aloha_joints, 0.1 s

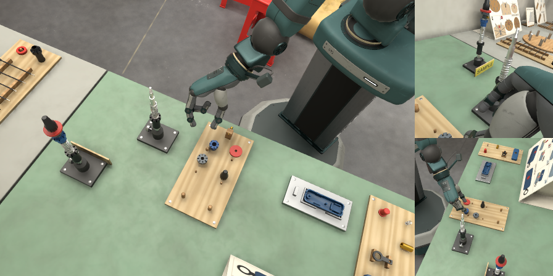R joints 13 20 131 -18 44, 572 -81 115, 38 35 -86, 68 -73 1, 19, tips 15 23 124, 15 71 125, 6 43 74. Torso joints 587. Camera 831 161 718, -35 -30 -89, -75 66 7
[0.224, 0.345, 2.286, -0.308, 0.777, 0.20, 0.015, 0.023, 0.124, 0.015, 0.071, 0.125, 0.006, 0.043, 0.074, 0.587]

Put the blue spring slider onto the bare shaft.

[0.192, 0.431, 2.345, -0.458, 0.792, 0.20, 0.015, 0.023, 0.124, 0.015, 0.071, 0.125, 0.006, 0.044, 0.074, 0.587]
